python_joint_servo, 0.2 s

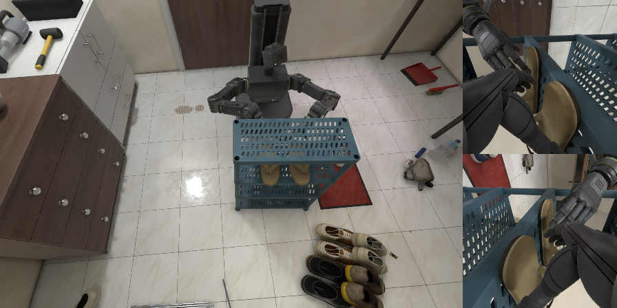R joints 112 35 -79 81 96 -60 -50, 629 -88 575, 71 -6 -70, 8 100 0, 81, tips 13 -21 98, 17 99 98, 3 99 100, -10 100 96, -24 97 79. L joints 107 29 -71 73 99 -63 -62, 638 65 576, 72 -4 -70, 6 100 0, 81, tips 13 21 98, 17 -99 98, 3 -100 99, -11 -100 96, -23 -96 80. Torso joints 12. Base. Camera 1229 -293 1559, -49 0 -87, 6 100 -3
right.servo_j([1.953, 0.602, -1.382, 1.405, 1.682, -1.040, -0.870])
right.gripper.move(0.081)
right.move_thumb(0.013, -0.021, 0.098)
right.move_index(0.017, 0.099, 0.098)
right.move_middle(0.003, 0.099, 0.100)
right.move_ring(-0.010, 0.100, 0.096)
right.move_little(-0.024, 0.097, 0.079)
left.servo_j([1.861, 0.513, -1.241, 1.278, 1.725, -1.107, -1.076])
left.gripper.move(0.081)
left.move_thumb(0.013, 0.021, 0.098)
left.move_index(0.017, -0.099, 0.098)
left.move_middle(0.003, -0.100, 0.099)
left.move_ring(-0.011, -0.100, 0.096)
left.move_little(-0.023, -0.096, 0.080)
torso.move(0.012)
base.move(0.000, 0.000, 0.000)

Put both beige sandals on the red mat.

right.servo_j([1.900, 0.561, -1.384, 1.304, 1.683, -0.997, -0.963])
right.gripper.move(0.080)
right.move_thumb(0.012, -0.021, 0.097)
right.move_little(-0.023, 0.096, 0.079)
left.servo_j([1.822, 0.456, -1.246, 1.164, 1.717, -1.071, -1.163])
left.gripper.move(0.080)
left.move_little(-0.024, -0.098, 0.079)
